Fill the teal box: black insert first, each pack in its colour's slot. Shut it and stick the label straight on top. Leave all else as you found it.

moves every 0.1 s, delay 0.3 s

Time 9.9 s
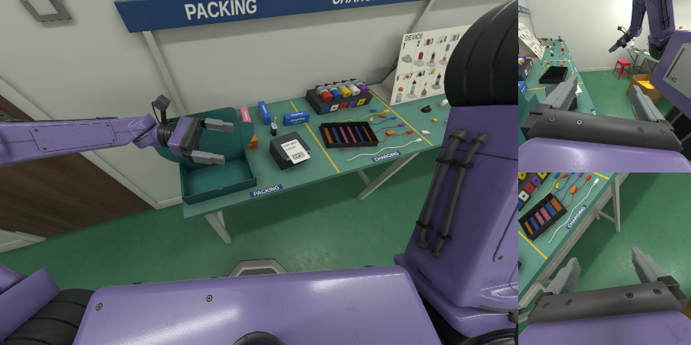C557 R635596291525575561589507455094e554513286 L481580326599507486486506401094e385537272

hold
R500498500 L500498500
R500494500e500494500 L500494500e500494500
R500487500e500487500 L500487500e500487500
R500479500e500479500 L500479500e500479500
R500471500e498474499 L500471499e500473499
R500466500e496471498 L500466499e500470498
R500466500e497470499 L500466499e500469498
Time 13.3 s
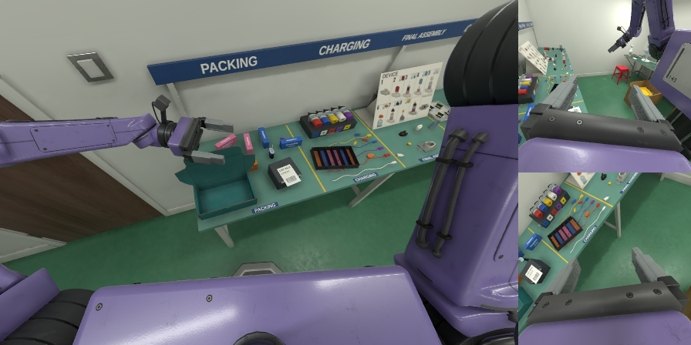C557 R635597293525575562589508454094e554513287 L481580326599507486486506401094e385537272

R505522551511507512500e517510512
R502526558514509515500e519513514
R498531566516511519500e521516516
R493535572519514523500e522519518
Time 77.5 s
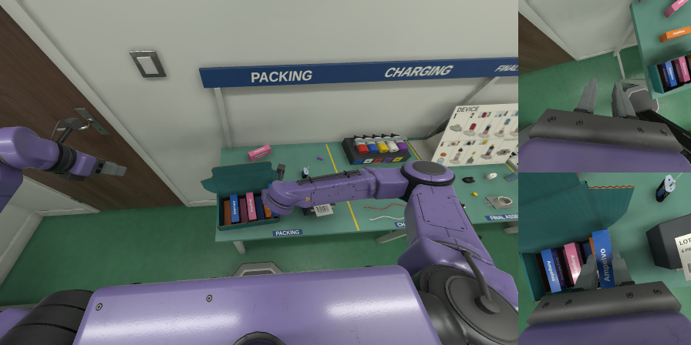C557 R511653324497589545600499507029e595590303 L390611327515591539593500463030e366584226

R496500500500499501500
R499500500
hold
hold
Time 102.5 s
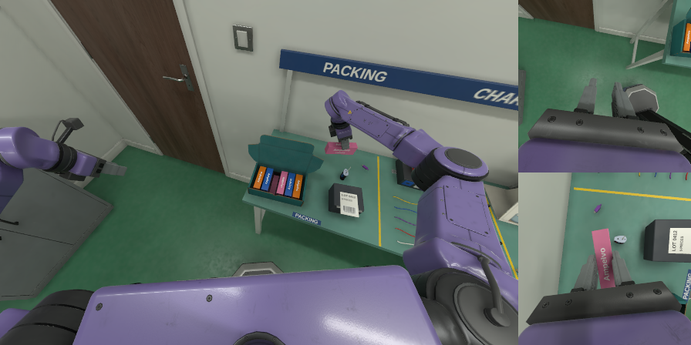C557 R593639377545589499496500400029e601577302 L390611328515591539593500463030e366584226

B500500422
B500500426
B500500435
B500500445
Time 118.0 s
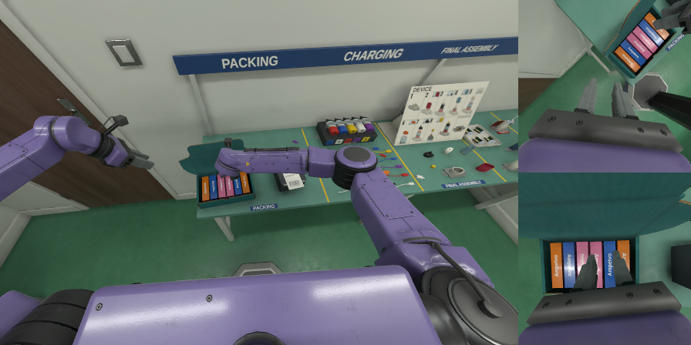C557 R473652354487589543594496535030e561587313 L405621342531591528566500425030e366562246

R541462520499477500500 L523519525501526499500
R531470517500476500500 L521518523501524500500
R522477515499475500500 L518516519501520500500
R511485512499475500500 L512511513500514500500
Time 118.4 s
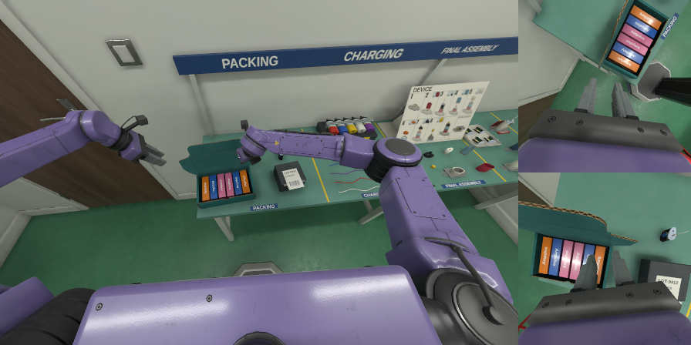C557 R489638361479590539585496553030e579580311 L411627349538591518544500410030e371555261

R503492509499475500500 L507506507
R498498506499475500500
R497500506500474500500
R497502506499474500500
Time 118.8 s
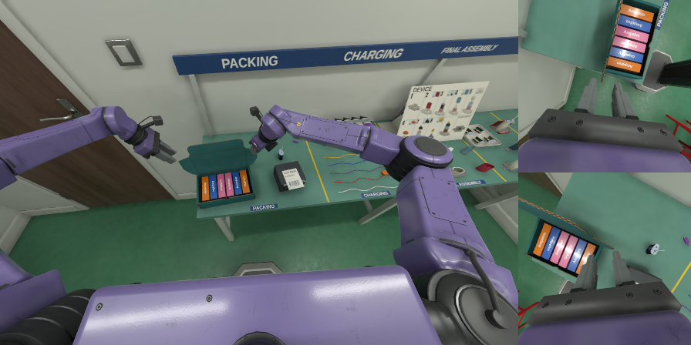C557 R497630366470590532568497573030e588576309 L417632356541591509522500403030e377555273

R499503506499474500500
R500504506499474500500
R501504506499474500500
R502504506500473500500
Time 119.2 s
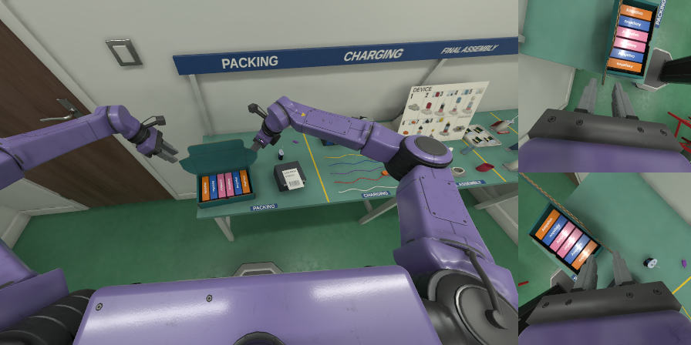C557 R497630368462590521543498590030e586576310 L418633357541591508519500402030e379555275

R502504506500473500500
R503504506499473500500
R504505507499474500500
R504504506499476500500
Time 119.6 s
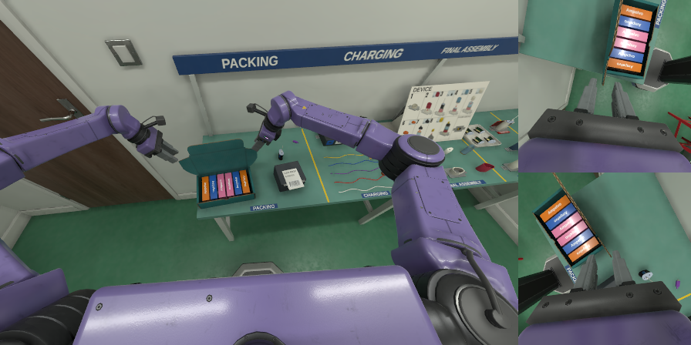C557 R497631370458591508517499599030e583577311 L418633356541591508519500402030e378555274

R504504505500480500500
R503502503500486500500
hold
hold
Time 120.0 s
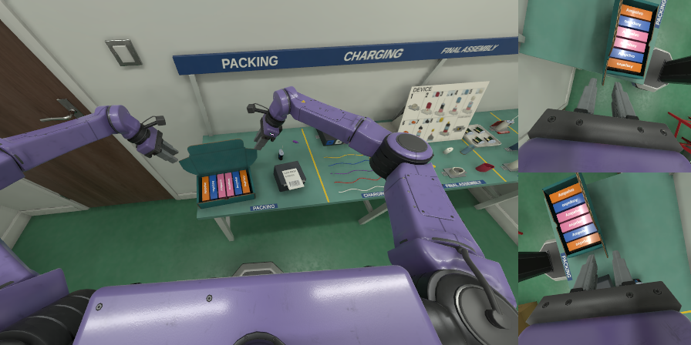C557 R498633372458591496490500600030e577577312 L418633356541591508519500402030e378555274

hold
hold
hold
R496508500 L504508501
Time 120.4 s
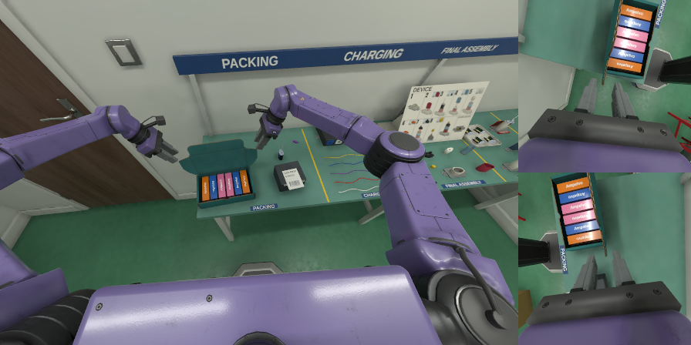C557 R499633372458591492481500598030e576576313 L418633356541591508519500402030e378555274

R493517499 L507516501
R489526497 L511525502
R487530497 L513529503501500499500
R487529497 L513529502
R488525497 L511525502
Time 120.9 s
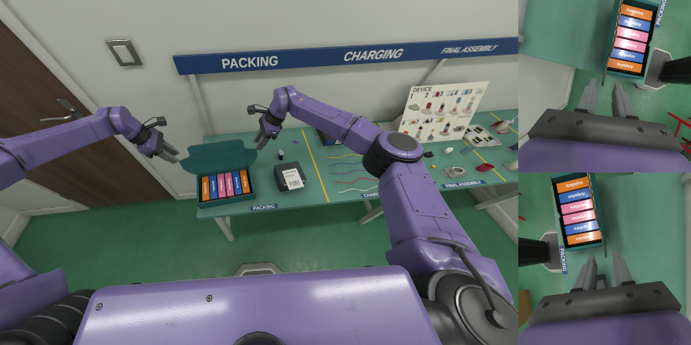C557 R498635372458591492481500598030e574578313 L419636357541591508519500402030e379557276

R493516498500500499500 L507517501
L504509500
R499503499
R500501500500500500470 L501500500500500500470
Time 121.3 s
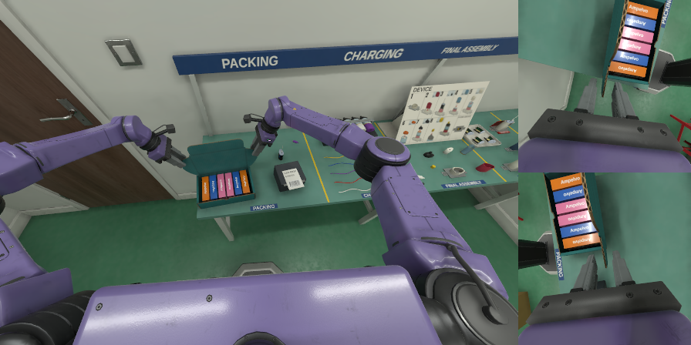C557 R494643371458591492481500598030e571581313 L422643357542590508519500402030e380559278

hold
R500500500 L500500500
hold
hold
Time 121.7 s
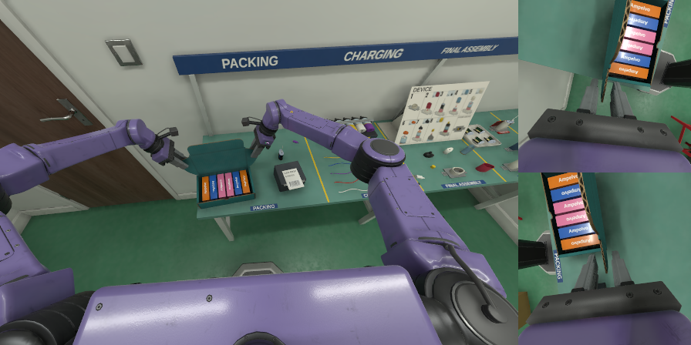C557 R493646371459591492481500598006e570582313 L423646357542590509520500402007e381560279

hold
R498502497501506500500 L501499498500493501500
R497503495501513500500 L501499496501487501500
R497503493502520501500e523507495 L502500494501480501500
R497503491502523501500e525509493 L502500493501476501500
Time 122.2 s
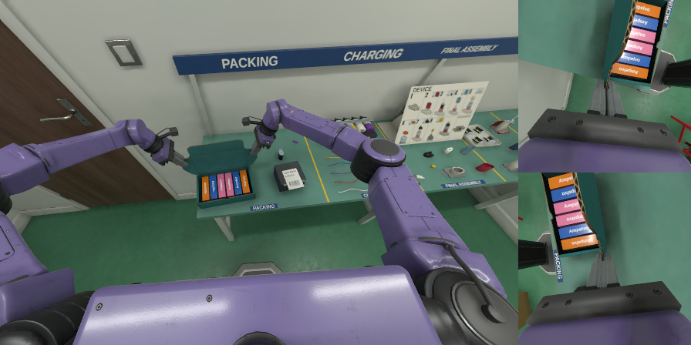C557 R493645371459591492481500598002e570582313 L423646357542590509520500402006e381560279

R497503490502525501500e524508493 L503500493502474500500
R497503490502526501500 L504500493502474500500
R497503490503526502500 L504500493503474500500
R497503490503526502500 L505500492503474500500
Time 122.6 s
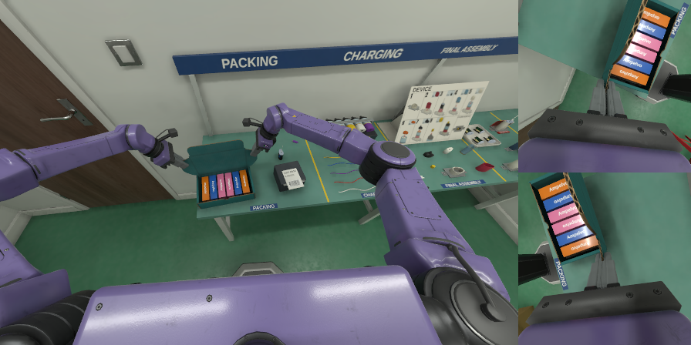C557 R493645370458591502500498600002e575583312 L423645356539590518538502408006e378559276

R496504490503526502500 L505501492504474500500e500482492
R496504489504526503500 L506501492504473499500
R496504489504526503500 L507501492505474499500
R496504489505525503500 L507502491505474498500
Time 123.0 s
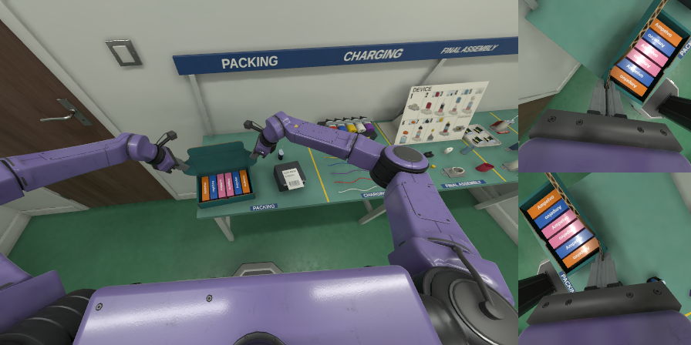C557 R493645367459589518531495595002e584585309 L425646353531589532564505424006e375555270

R495505489504525504500 L507502491505475498500
R495505490505525504500 L508503491506475498500
R495505490505525505500 L508503492506475498500
R495506490506525505500 L508503492507475497500
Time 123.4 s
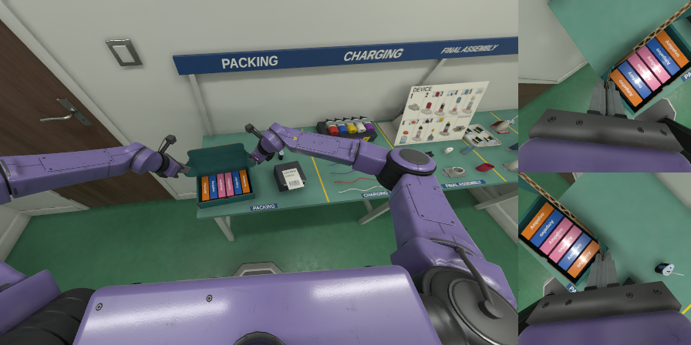C557 R493646364462587531552492585002e586585308 L426646351523587543581508441006e376550269

R495506490506524506500 L508503493508475497500
R494506490506524506500 L509504493508475496500
R494506490506524507500 L509504494509475496500
R494507491506524507500 L509504494509476496500
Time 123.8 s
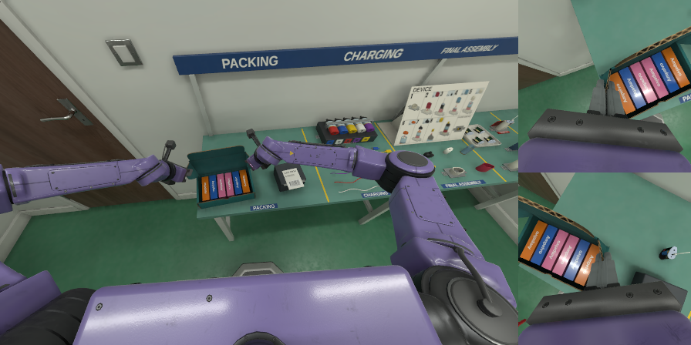C557 R492647360469582547575491565002e587588308 L429647348511583555594509468006e375554268

R494507491507523508500 L509505494510476496500
R495508490508523509500 L509506493511477495500
R495509490509521509500 L509507492513478495500
R496511489511519509500e485519498 L508509491515481495500
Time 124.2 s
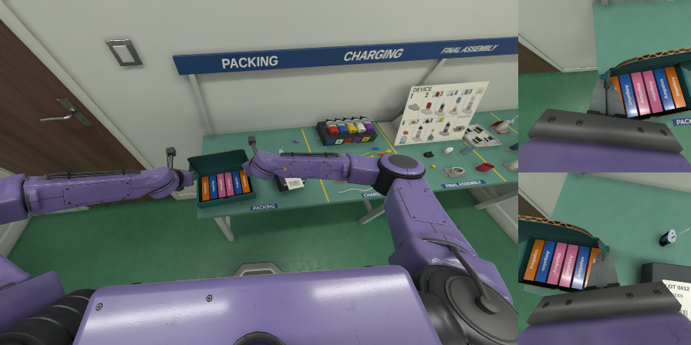C557 R490648358476577559589493546002e585590308 L430648346500577563599508491006e375558269

R498513487515514508500 L507512489518486498500
R500516486519508507500 L506514487521492500500
R501518486522503506500 L505517486523497503500
R502520486523500505500 L504519486524500504500
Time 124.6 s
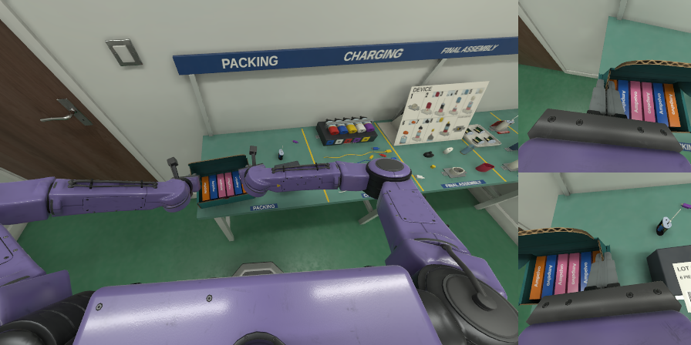C557 R489650354484566574597498523002e580596307 L433650343486566574599502516006e378564276

R502521487524499504500 L504520487524502506500
R502521488524498503500 L503521488523502506500
R501520490522498502500 L503520489521502505500
R501518492518498502500 L503518491518502504500
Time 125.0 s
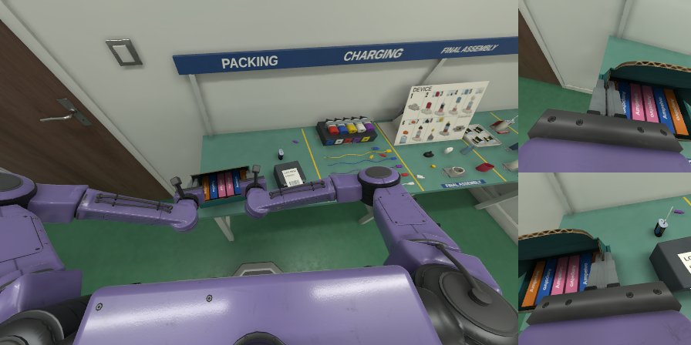C557 R490654350483547587598500520003e579600306 L434654340482547586598501519006e382569282

R500513494512499501500 L503513493512501503500
L502508496
hold
hold
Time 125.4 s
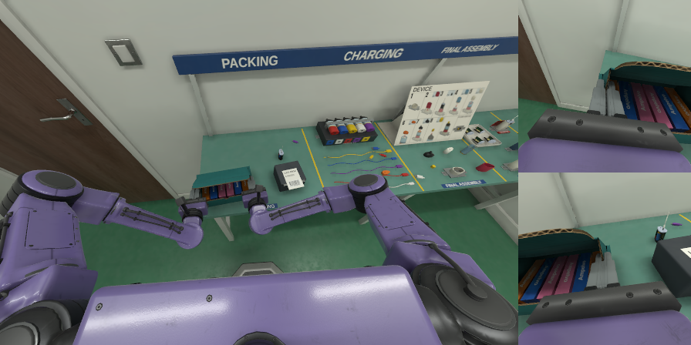C557 R491660347480522595598498521002e575607303 L434659336482523596598503518006e391582290

R499501499
hold
R499501499499500499515
hold
R500500498500500500500
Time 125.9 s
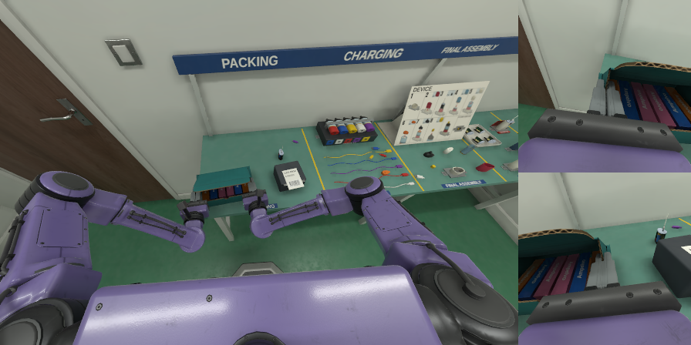C557 R491661347480520596598498521002e574608303 L434660336482521596598503518006e393583291

R503498491
R505496480 L501501498500500500500
R507494470e508504495
R508491465499500499500
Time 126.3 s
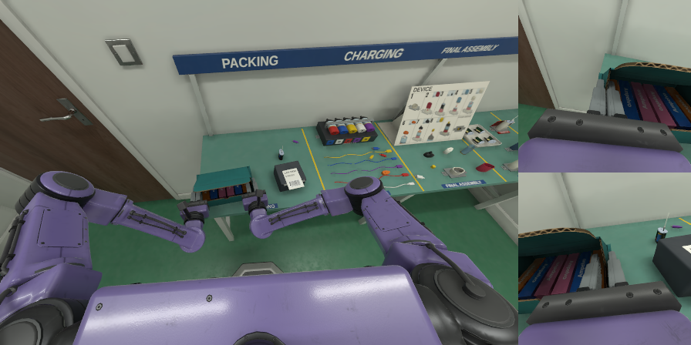C557 R491661346480520596598497521017e574608302 L435660336482521596598503518006e393583291

R507486469497496494500
R507480476494493489500
R506475484492489484500
R505473490490487482500
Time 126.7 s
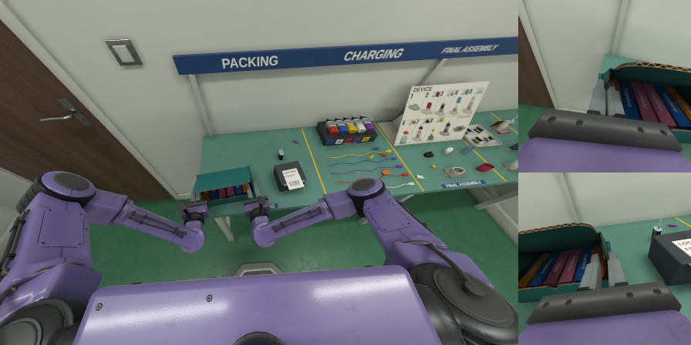C557 R492659338479520596598497522017e576609301 L435660336482521596598503518006e393583291

R503473493489486481500
R502473495489486480500
R499474496488486480500
R497476497488486480500
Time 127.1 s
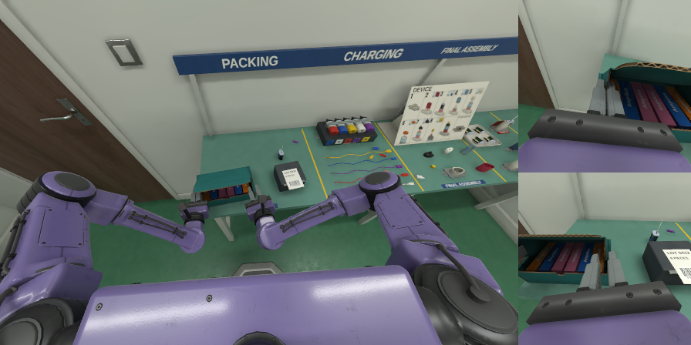C557 R494652333473532591593484533017e582603303 L435660336482520596598503518006e393583291

R493479498488486480500
R489481500488486480500
R485484501488486480500
R482486502488486481540
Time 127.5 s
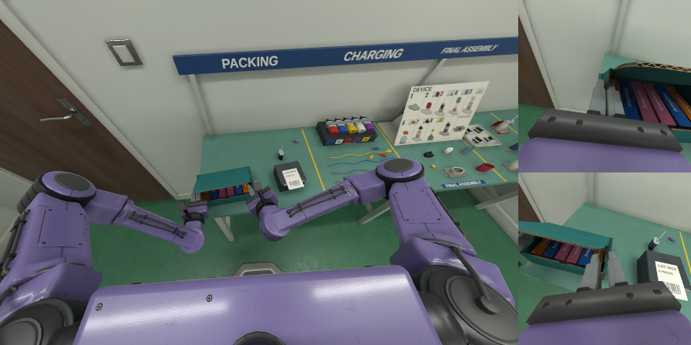C557 R494644332469551580581469550017e588589307 L435661336482520596598503518006e393583291

R479488503488486481540
R476489504488486481540e477479511
R474489504488486480514e470481511
R473490504488486480500
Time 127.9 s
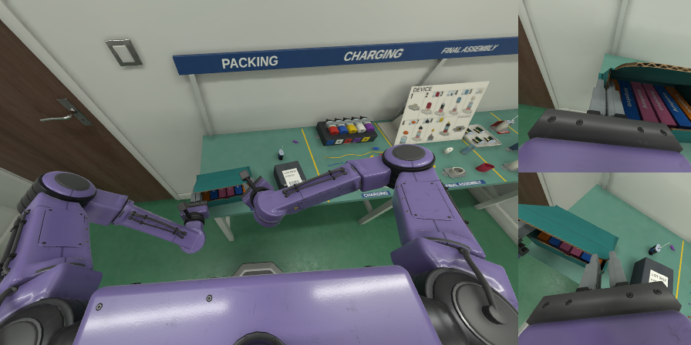C557 R489639332471567569565461565050e585581310 L435661336482520596598503518006e393584291

R473490504488486480500
R473491505488486480500
R473491505488486480500
R474491505488486481500
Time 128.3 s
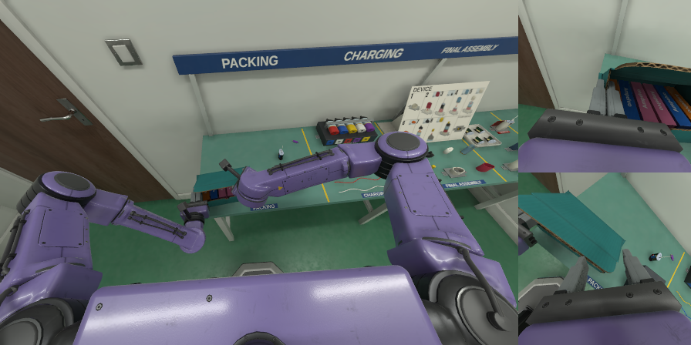C557 R481636334477580556546459579064e575575313 L435660336482520596598503518006e393583291

R476494504490487483500
R480499504491489486500
R487506503495493491500
R493512502498496495500
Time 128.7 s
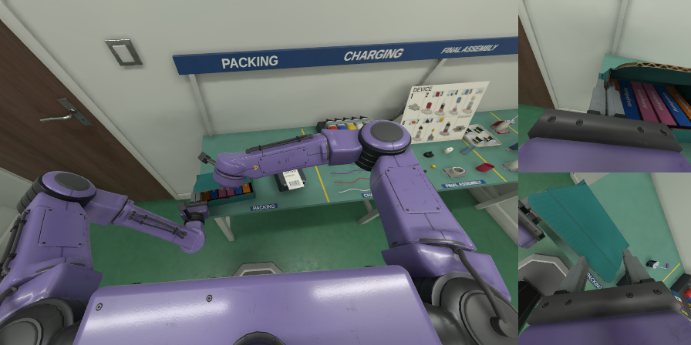C557 R474634335486589544528461588064e565570314 L435660336482520596598503518006e393583291

R498514498504498499500
R501515495508499501500
R502514492512500503500
R502514492515500503500
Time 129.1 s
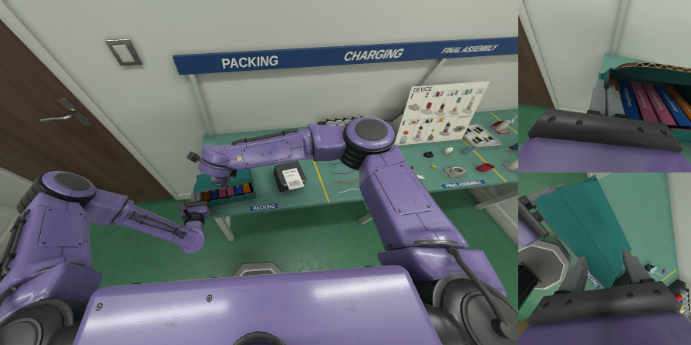C557 R469635336493592538517464592064e556568314 L435660336482520596598503518006e393583291

R502515493517500503500
R502516494517500503500
R502517496516500503500
R502517498514501503500
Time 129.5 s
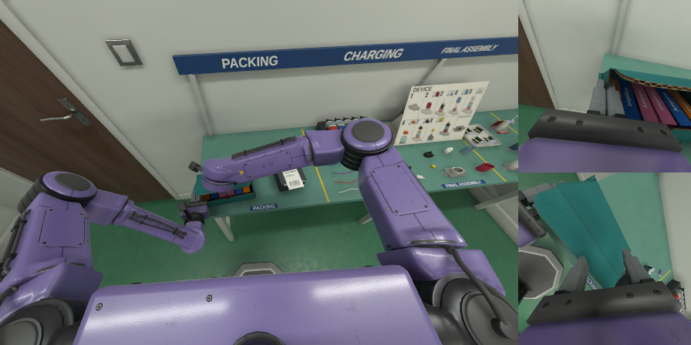C557 R470639334490587548517454587063e556569315 L435661336482520596598503518006e393584291

R501513500
hold
hold
R501502501501500500500
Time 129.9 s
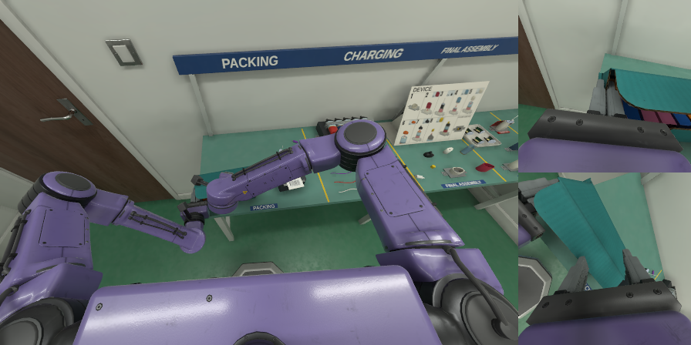C557 R470643333488578562519441578064e554570314 L435661336482520596598503518006e393584291

hold
hold
L500499500500500500511
L500499499
L502498490
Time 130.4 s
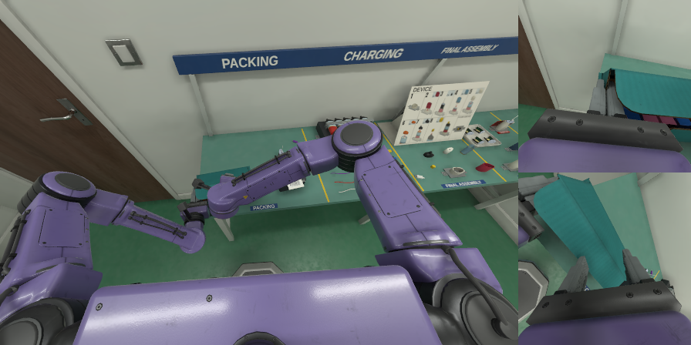C557 R470644333487576564519438576063e552570314 L435661336482521596598503518006e393584291

L504497480
R500502503 L506495470
L504492466
L492489470
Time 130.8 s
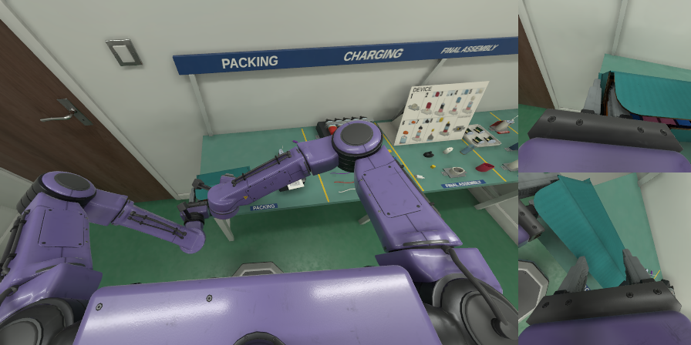C557 R470644332487576564519439577064e552571315 L435660335482520596598503518017e393584291

L475486478
L456481491499500500500
L445478502497501498500
L448478519491502495500
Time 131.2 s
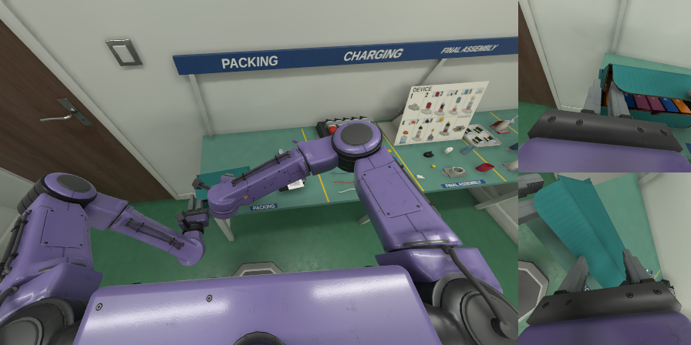C557 R470645332487576564519439577064e552571315 L435657325482521596598503518017e390583289

L459480533485502492500
L473484545480502490500
L484486550477503488483
L491488552476503488500
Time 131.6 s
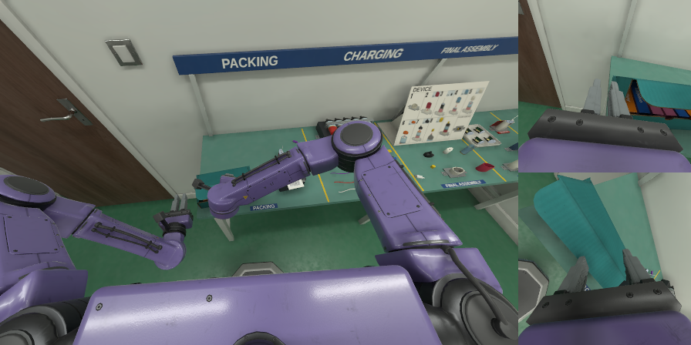C557 R470645333487576564519439577064e552571315 L420651326484525596599502516017e380566279

L496489550476504487500e510453490
L502492547476504487500
L508495545477504487500
L515499542476504488500
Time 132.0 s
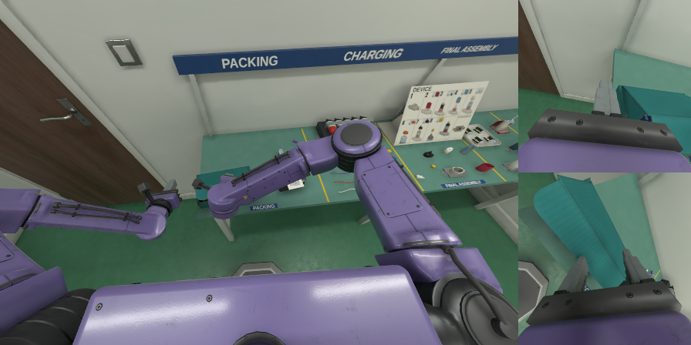C557 R470645333487576564519439577064e552571315 L414647341491547588599494513000e379549272

L521503539476504488500
L529507536476504488500
L536511532477504487500
L543516528477504487500
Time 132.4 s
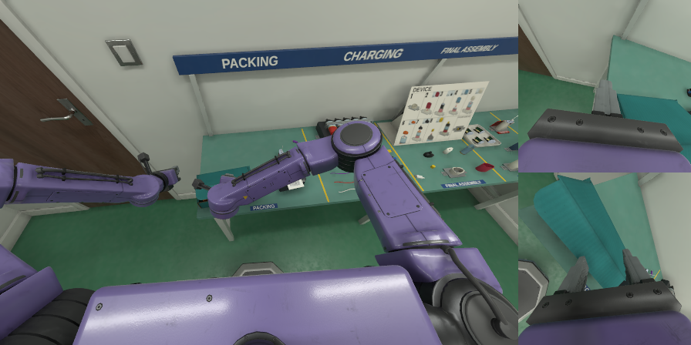C557 R470645333487576564519439577064e552571315 L416646353500565576598486512000e384541275

L548519525477504487500
L552521523477505487500
L553522522477505488500
L553524520478505488500
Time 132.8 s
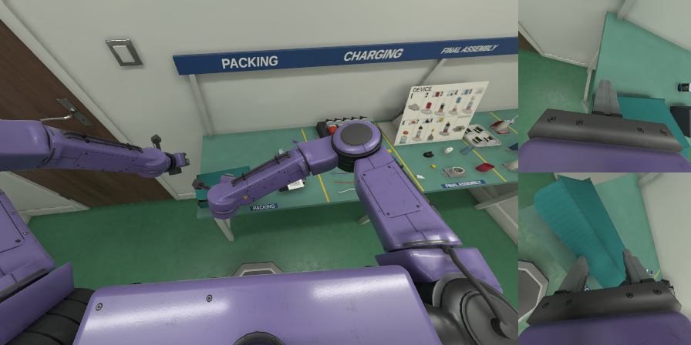C557 R470645333487576564519439577064e552571314 L426649364514583555596475513000e406535290

L551526518480504489500e560538529
L545529512484503492500
L537531507489502494500
L528534501
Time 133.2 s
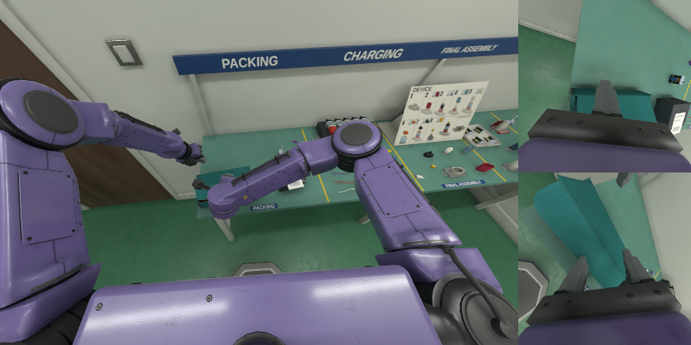C557 R470645332487576564519439577064e552571314 L440655370525590536593468515000e422539299

L520534498497501498500
L514529495
L510522493
L506514491
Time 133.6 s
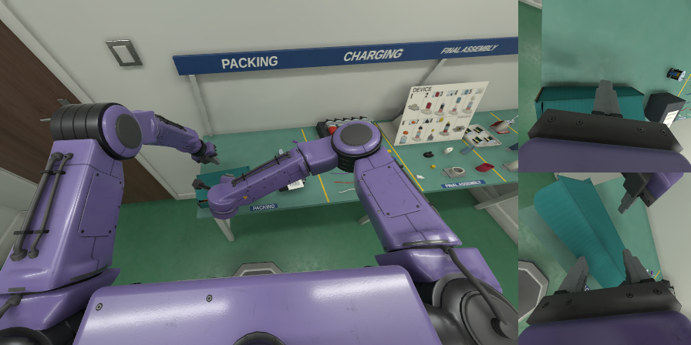C557 R470645332487576564519439577064e552571314 L452664373533592522591463518000e434551305

L504508490
hold
hold
L500501499
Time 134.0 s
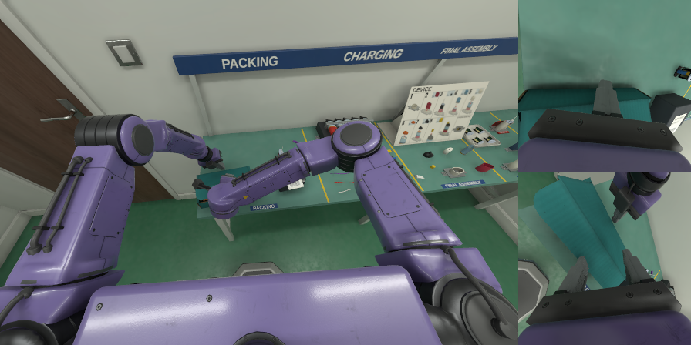C557 R470645332487576564519439577064e552571314 L456672371534592520591463518000e436557306

hold
hold
hold
R500507503
R499514505
